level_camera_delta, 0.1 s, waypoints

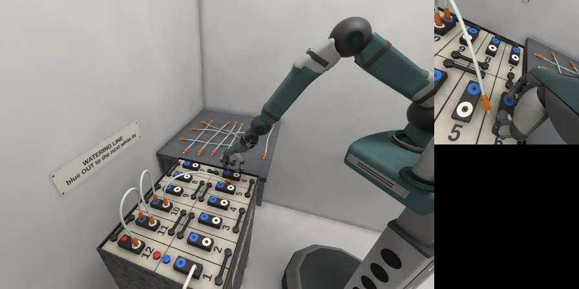R 60 566 670, 1 96 -29, -79 18 58, 16, tips 17 26 106, 17 69 108, 6 44 75. Base. Camera 1479, 0 54 84, 100 1 0

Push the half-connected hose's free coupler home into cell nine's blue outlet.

R500508494495507499501t500500500i500501500m500500501 B499500500
